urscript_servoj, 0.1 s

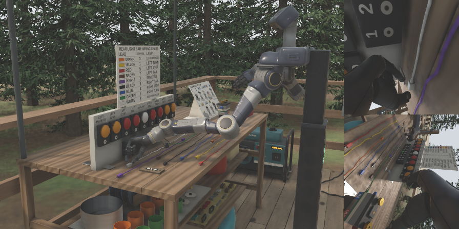R joints 97 63 -53 92 111 -95 -111, 399 -438 289, 71 0 -71, 0 100 0, 96, tips 15 -12 123, 21 106 124, 4 106 125, -13 107 122, -28 104 102. L joints 46 46 -57 49 -15 -40 1, 635 540 28, 5 78 -62, -100 6 0, 12, tips 15 -28 124, 15 -66 125, 6 -43 74, -10 -40 66, -21 -39 60. Torso joints 646. Base. Camera -225 1772 556, 45 -87 -20, -89 -46 0
servoj([1.6943, 1.1076, -0.9200, 1.6051, 1.9291, -1.6568, -1.9375]) # right
rq_move(0) # right
set_thumb([0.015, -0.012, 0.123]) # right
set_index([0.021, 0.106, 0.124]) # right
set_middle([0.004, 0.106, 0.125]) # right
set_ring([-0.013, 0.107, 0.122]) # right
set_little([-0.028, 0.104, 0.102]) # right
servoj([0.8100, 0.8111, -1.0005, 0.8528, -0.2660, -0.6921, 0.0239]) # left
rq_move(223) # left
set_thumb([0.015, -0.028, 0.124]) # left
set_index([0.015, -0.066, 0.125]) # left
set_middle([0.006, -0.043, 0.074]) # left
set_ring([-0.010, -0.040, 0.066]) # left
set_little([-0.021, -0.039, 0.060]) # left
set_torso([0.646])
set_base([0.000, 0.000, 0.0000])

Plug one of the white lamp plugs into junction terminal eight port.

servoj([0.7955, 0.8007, -1.0005, 0.8056, -0.3012, -0.6466, 0.0567]) # left
rq_move(245) # left
set_thumb([0.015, -0.036, 0.122]) # left
set_index([0.016, -0.058, 0.123]) # left
set_middle([0.006, -0.043, 0.072]) # left
set_ring([-0.010, -0.040, 0.064]) # left
set_little([-0.021, -0.039, 0.058]) # left
set_base([0.000, 0.000, 0.0003])
